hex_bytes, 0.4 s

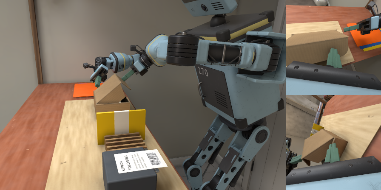R -234 285 1092, 9 38 -92, -65 72 24, 0. L -83 228 1010, -73 67 13, 17 0 99, 0. Base. Camera 385, 1 29 96, 100 -3 0

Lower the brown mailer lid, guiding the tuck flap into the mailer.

99D979AC35C861A7C1FFF800800800800800800FFF800800800
